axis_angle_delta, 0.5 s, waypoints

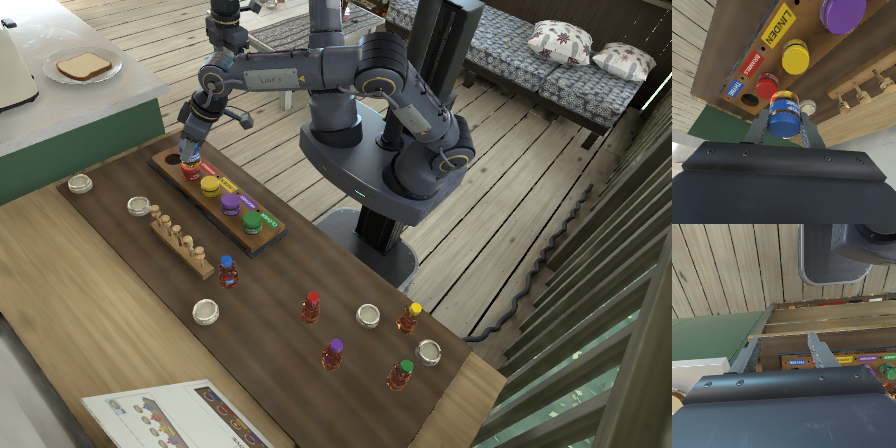R 272 -371 999, 0 0 -100, -1 100 0, 68. L 510 -227 941, 24 -32 -92, 80 60 0, 43. Base. Camera 888 457 1577, -55 -35 -75, -66 74 13

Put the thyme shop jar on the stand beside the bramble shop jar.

right position: 0.0 0.0 0.0
left position: -1.6 -11.8 -5.9; rotation: -0.18 -0.19 0.97 1.3; gripper: 3.3
base: 0.0 0.0 0.0
